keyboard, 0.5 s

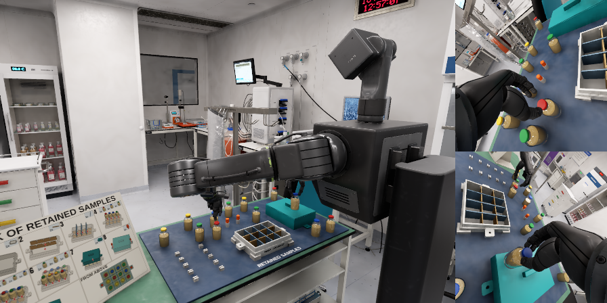R 309 442 1110, 1 100 0, -98 1 21, 18, tips 12 22 104, 20 52 106, 5 53 105, -8 35 52, -18 33 47. L -42 502 1006, 1 100 0, -23 0 -97, 29, tips 13 -18 105, 20 -60 105, 6 -60 106, -8 -34 55, -18 -32 50. Base. Camera 1515, 0 22 98, 100 -1 0

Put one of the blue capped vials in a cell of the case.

R> a105 f5 s56 x15
